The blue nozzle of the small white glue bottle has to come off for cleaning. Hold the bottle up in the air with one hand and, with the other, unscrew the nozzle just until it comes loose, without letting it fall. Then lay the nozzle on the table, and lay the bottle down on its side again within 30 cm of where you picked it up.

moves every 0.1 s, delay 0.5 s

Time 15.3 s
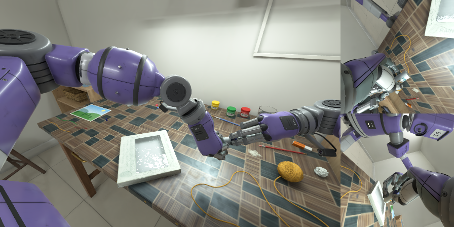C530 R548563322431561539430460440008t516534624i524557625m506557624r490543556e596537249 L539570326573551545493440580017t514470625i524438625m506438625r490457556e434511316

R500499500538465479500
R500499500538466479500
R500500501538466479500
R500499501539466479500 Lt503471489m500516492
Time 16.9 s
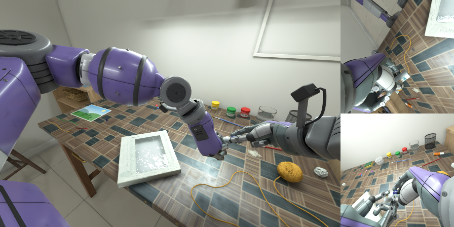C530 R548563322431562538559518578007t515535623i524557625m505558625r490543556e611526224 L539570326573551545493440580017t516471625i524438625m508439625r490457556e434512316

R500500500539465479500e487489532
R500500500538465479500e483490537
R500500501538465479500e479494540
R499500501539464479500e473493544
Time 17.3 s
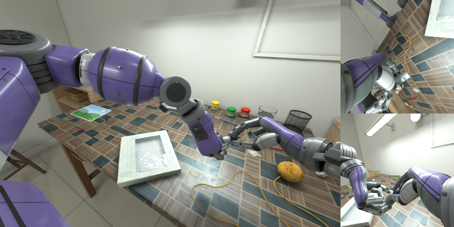C530 R548563322432563538508455589007t515535623i524557625m505558624r490543556e614532218 L539570326573551545493440580017t516471625i524438625m508439625r490457556e434512316

R499499501537465479500e469490543
R499499501535468480500e469491539
R498499501522480488500
R498498501507493496500
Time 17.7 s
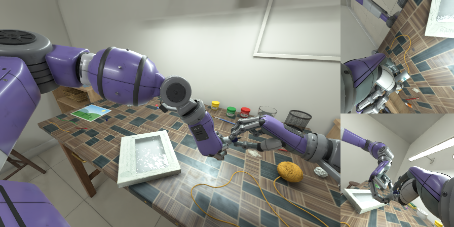C530 R548563322432562539451422538007t515535623i524557625m505558625r490543556e609528230 L539570326573551545493440580017t516470625i524438625m508439625r490457556e434512316

R499499501t501515495m501492497
Rt501511497i498491497m501493498
Ri498492497m500494498
R501498500t501510497i498493498
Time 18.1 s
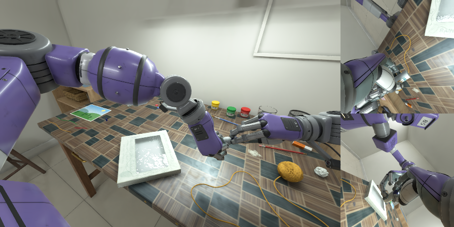C530 R549563322431562539427443462007t514535623i524557625m505558625r490543556e597524247 L539570326573551545493440580017t516470625i524438625m508438625r490457556e434512316

R502497499t501510497i499494498m500496498
R502498499t501509497i499495498
hold
Rt500508498
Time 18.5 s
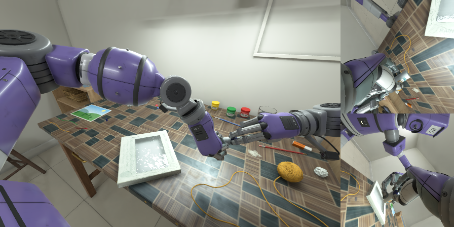C530 R548563322431562538428448454008t514534624i524557625m506558625r490543556e595524249 L539570326573551545493440580017t516470625i524438625m508438625r490457556e434512316

Rm500497499 Lt503471488i498512496m498516492
Rt499507498 L500501499498499499500
R500499501497498498500 L500503496491494495500
R500498502493495496500 L502505491482487489500
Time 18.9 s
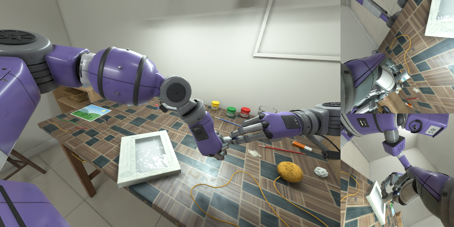C530 R549562322431562538428448455009t515534624i524557626m506558625r490543556e595524249 L539570326573551545493440580017t516470625i524438625m508438625r490457556e434512316

R499498503490492493500 L505506486470479481500
R499499503489492493500 L506505484468477479500
R500500501498499499500t500510497m500496498 L500500497494496496500
R501501498509506505500 L495496512525518515500
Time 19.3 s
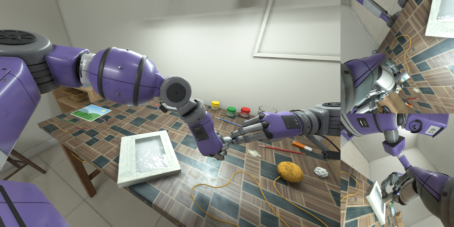C530 R549562322431562538428448455009t515533624i524557625m506558625r490543556e595524249 L540570326573551545492441580017t516470625i524438625m508439625r490457556e434512316

R502501496515510509500t500511496i499494498m499495497 L496491518540529525500
R501502496515511510500e527499471 L497487519542531527500
R500502497515511510500 L499484518543531527500e537458493
R500502497513510508500 L502484514538526524500e533468494
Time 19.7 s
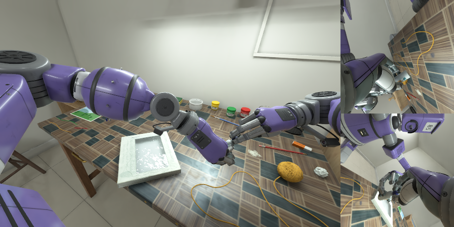C530 R549562322434572522428448455010t515533624i524557625m507558626r490543556e587525256 L542573321573551546458479589017t516471624i524438625m508439624r490457556e428520316

R501500499502502501500 L501496503507504505500e505501502
R500499502491493494500 L498510492475481484500e477529507
R498498505486489491500t499507498i499495498m500498500 L497515487461471475500e466536505
R499497503485489490500 L501513482458470473500
